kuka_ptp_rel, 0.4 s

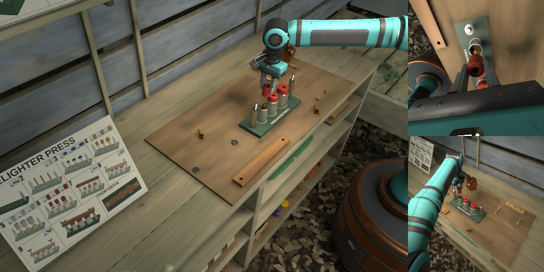R joints -14 11 85 0 84 121, 750 173 194, 0 0 -100, 96 -29 0, 31. Camera 513 1213 960, 31 -64 -70, -90 -44 0

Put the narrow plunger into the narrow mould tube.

PTP_REL {A1 -0.31, A2 0.39, A3 2.84, A4 0.00, A5 -3.21, A6 0.32}
GRIP(21.7)
